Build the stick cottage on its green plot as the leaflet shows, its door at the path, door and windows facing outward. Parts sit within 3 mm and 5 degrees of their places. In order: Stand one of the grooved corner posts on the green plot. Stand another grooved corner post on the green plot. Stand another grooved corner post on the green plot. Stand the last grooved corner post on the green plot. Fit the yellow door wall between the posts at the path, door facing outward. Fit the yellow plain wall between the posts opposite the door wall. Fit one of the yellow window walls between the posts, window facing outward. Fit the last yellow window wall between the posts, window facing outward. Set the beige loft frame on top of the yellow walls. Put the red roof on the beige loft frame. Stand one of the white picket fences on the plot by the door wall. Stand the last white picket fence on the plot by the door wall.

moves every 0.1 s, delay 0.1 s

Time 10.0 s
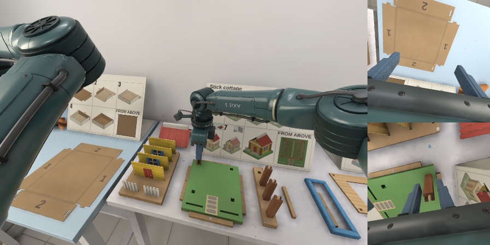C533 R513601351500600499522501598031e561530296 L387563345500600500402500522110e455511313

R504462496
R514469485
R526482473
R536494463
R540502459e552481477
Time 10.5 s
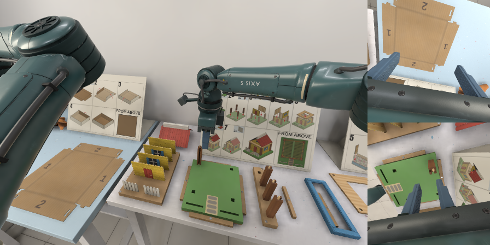C533 R519585346500600500522500598031e571519292 L387563345500600500402500522110e455511313

R542505457
R541505456
R541505456499501500500
R541505457
R541506458
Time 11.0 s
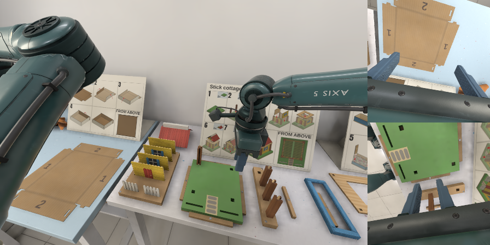C533 R540586324500600500522500597031e597513277 L387563345500600500402500522110e455511313

R538506460e537500462
R530505468
R521502478
R511501489
hold
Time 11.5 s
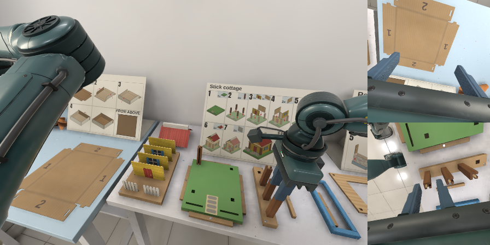C533 R558588306500600500523500597031e615513260 L387563345500600500402500522110e455511313

R500501500500500500500
hold
hold
R500508500
R500516500
R501522500
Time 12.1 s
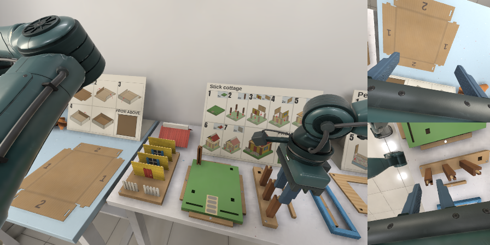C533 R559589305500600500523500597031e616514260 L387563345500600500402500522110e455511313

R501523500500499500500
R500522500
R500519500
R500511500
hold
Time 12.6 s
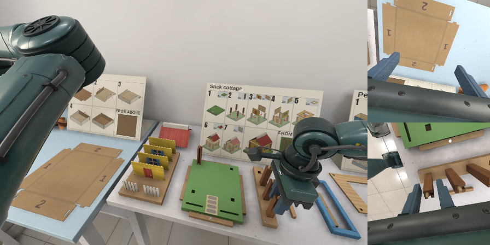C533 R559601305500600500522500598031e616519263 L387563345500600500402500522110e455511313

hold
R500499500500500500479
hold
hold
hold
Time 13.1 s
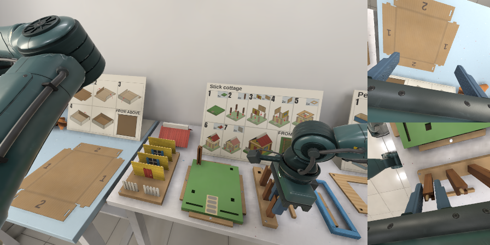C533 R559602305500600500522500598018e616519263 L387563345500600500402500522110e455511313

hold
hold
R500500500500500500493
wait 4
R500490500e499492497
R498479501
R490475503
R479479507
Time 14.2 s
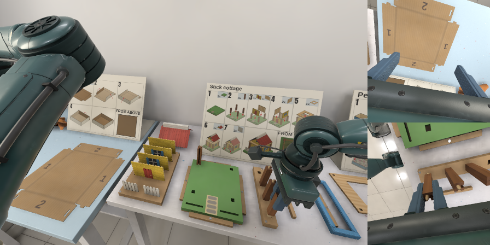C533 R559598305500600500522500598016e615517262 L387563345500600500402500522110e455511313

R464488513
R450497517
R444502519e454495538
R442502520e451497535
R443501520e450501531
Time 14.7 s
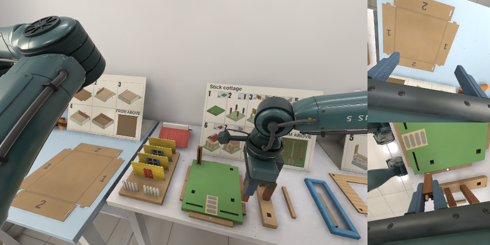C533 R538592312500600499522501598016e600512276 L387563345500600500402500522110e455511313

R443501519e450505527
R449503517e454507522
R458505514
R473509510
R485512506
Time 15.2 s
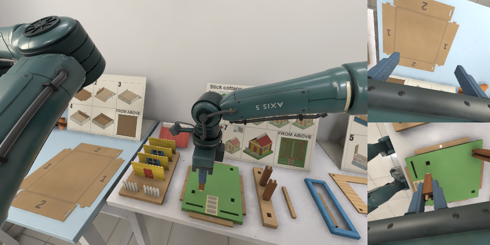C533 R511594320500600499522501598016e575515289 L387563345500600500402500522110e455511313

R494508503
hold
R500500500
hold
hold
R501502500500501500500
